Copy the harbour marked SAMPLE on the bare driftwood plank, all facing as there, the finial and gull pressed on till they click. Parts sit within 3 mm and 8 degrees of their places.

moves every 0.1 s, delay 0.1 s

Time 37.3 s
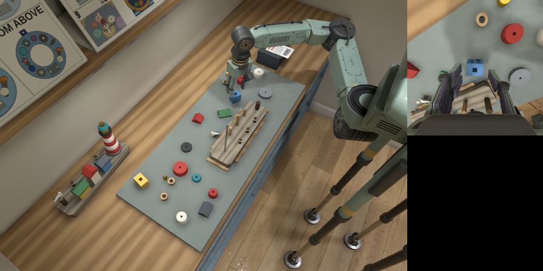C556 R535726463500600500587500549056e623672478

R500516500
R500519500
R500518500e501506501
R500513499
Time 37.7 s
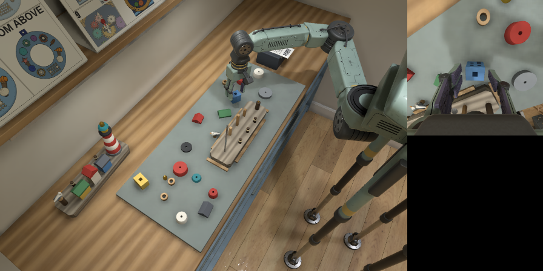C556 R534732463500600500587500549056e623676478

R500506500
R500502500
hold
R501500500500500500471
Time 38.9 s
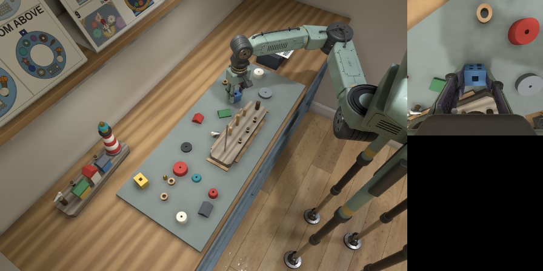C556 R534735463500600500587500549039e624677478

hold
hold
hold
R499501500
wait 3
R500494500
R500487500500497500500
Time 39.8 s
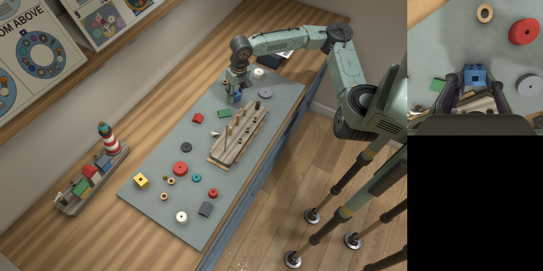C556 R534735463500600500587500549039e623677478

R500480499500488500500
R500478498500478500500
R500478497500472500500e499493499
R499480496500470500500e497493499
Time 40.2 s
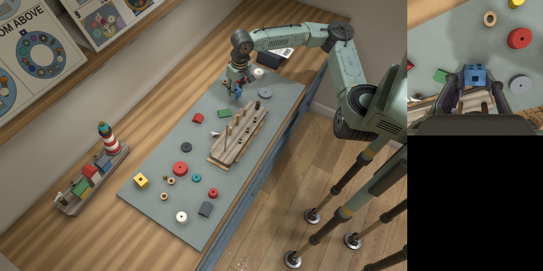C556 R534728462500600500578500563039e623674478

R499482495500470499500e494494499
R499483494500470499500e495498500
R499484492500469500500e496499500
R498484490500469500500e494499500
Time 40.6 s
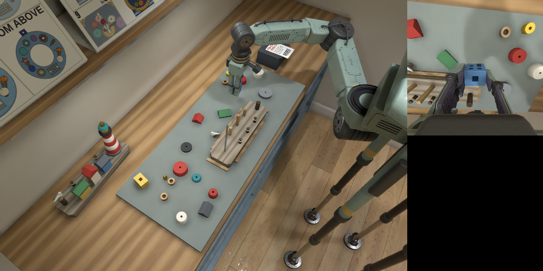C556 R534720460500600500543500590039e622672478

R498486489500470500500e494487497
R497487487500469500500e496481496
R498489486500469500500e495488497
R498490485500470500500e492498499
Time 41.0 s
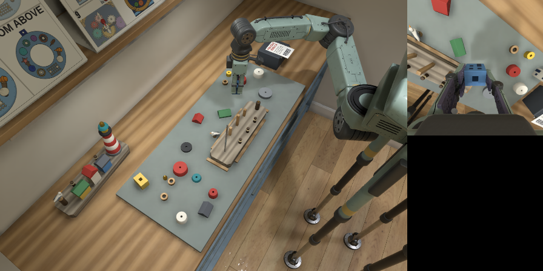C556 R533713456500600500497500600039e620668477

R497492484500470500500e491501500
R497493483500470500500e493489497
R497495482500469500500e494489497
R497496482499469500500e492498499
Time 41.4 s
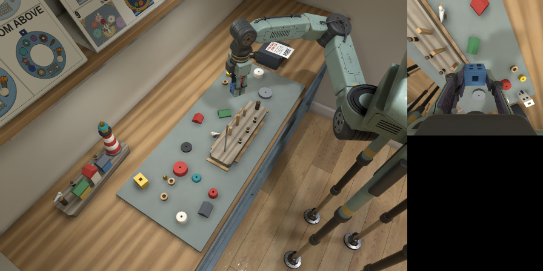C556 R532710449500600500453499588039e617665476

R497498482499469500500e489504500
R497499482500469500500
R497499481500470500500e487505500
R497500482500470500500e491490496
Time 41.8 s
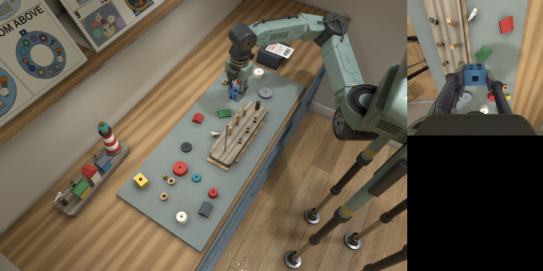C556 R531708441500600500418500558039e612666476

R497500482500470500500e491490496
R497499482500469500500e488500498
R497499482499469500500e486508500
R497500482499470500500e484508499
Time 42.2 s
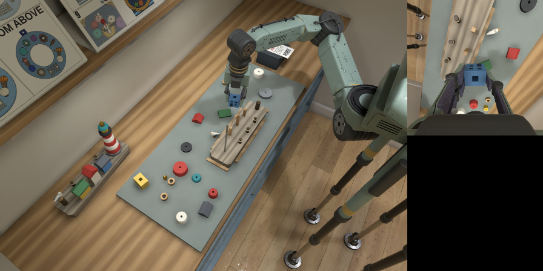C556 R530708433500600500401500515039e608664475

R497500482500470500500e488497497
R497500482500470500500e491489495
R497499482500470500500e489495496
R497500481500469500500e485504498
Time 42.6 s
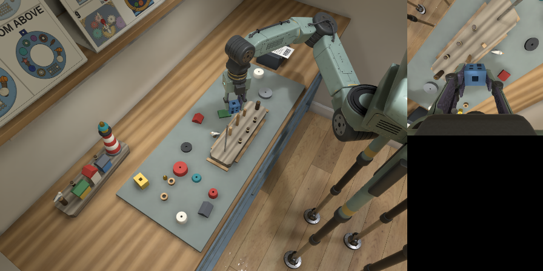C556 R528708425500600500405500470039e603664474

R497502482500469500500e484510499
R497503482500470500500e483510498
R497506482500474500500e486504497
R497510482499477500500e491493495
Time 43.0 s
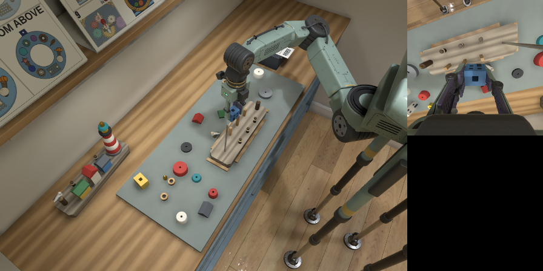C556 R527709417500600500428500431039e596666473

R498514487499486500500e496493497
R500514495500495500500
R500508500500499501500
R500503500
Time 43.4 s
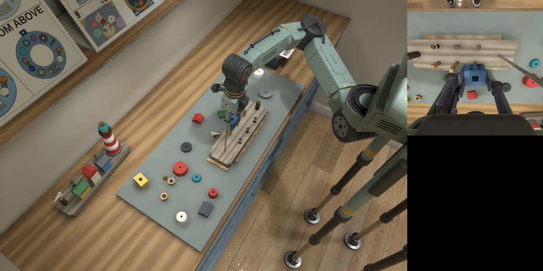C556 R526714412501600500445500416039e593665471

hold
hold
hold
R500501500
R499502500
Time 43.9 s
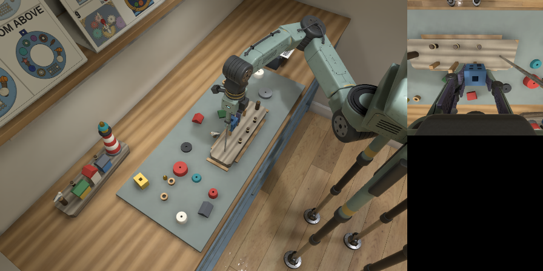C556 R526715412500600500445500416039e593666472

R499504500
R500504500
R500504500
R500504500
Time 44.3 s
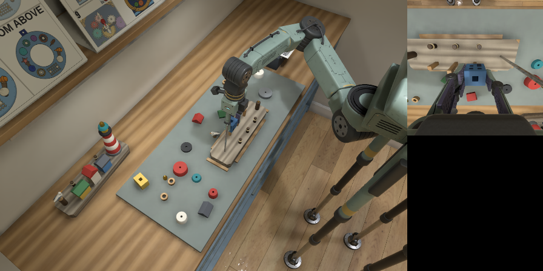C556 R526716412500600500445500416039e593666472

R500504500
R500504500
hold
R500501500
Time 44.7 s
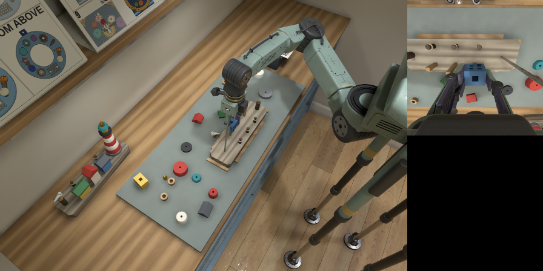C556 R526718412500600500445500416039e593667472

hold
hold
R500506500
R500513500
R500518500
